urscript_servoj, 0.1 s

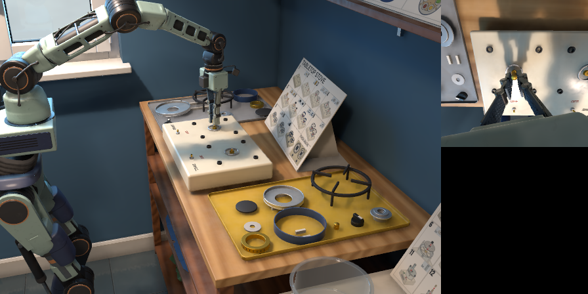R joints 15 57 35 71 -33 62 -172, 646 46 940, 0 0 -100, 26 -96 0, 14. Torso joints 415. Base. Camera 172 -1599 1667, 26 86 -44, 96 -29 -1
servoj([0.2599, 1.0021, 0.6132, 1.2308, -0.5798, 1.0829, -3.0074])
rq_move(230)
set_torso([0.415])
set_base([0.000, 0.000, 0.0000])

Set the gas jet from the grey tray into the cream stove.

servoj([0.2567, 1.0123, 0.6093, 1.2292, -0.5839, 1.0730, -3.0059])
rq_move(255)
